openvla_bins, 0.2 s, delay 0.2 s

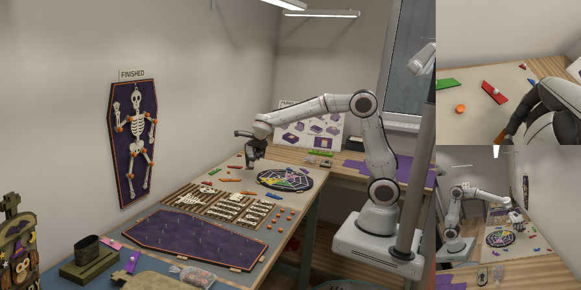R 152 115 1802, -7 96 28, -6 -28 96, 0, tips 25 52 154, 26 81 156, 9 64 89, -14 60 80, -31 60 72. Base. Camera 641, 5 -96 -28

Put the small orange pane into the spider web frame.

140 129 124 126 176 141 0 128 128 128 128 128 128 128 128 128 128 128 128 128 128 128 128 128 128
